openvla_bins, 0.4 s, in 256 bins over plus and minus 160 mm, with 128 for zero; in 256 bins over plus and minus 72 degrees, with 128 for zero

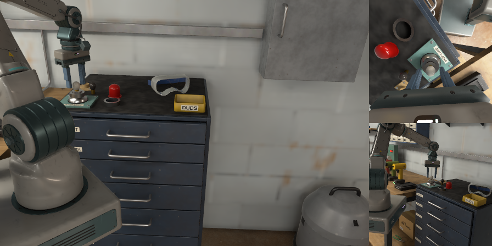R -389 -145 1092, -4 90 43, -58 33 -75, 46. Base. Camera 425, 3 -90 -43

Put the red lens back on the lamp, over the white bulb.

165 96 136 128 128 128 129 128 128 128
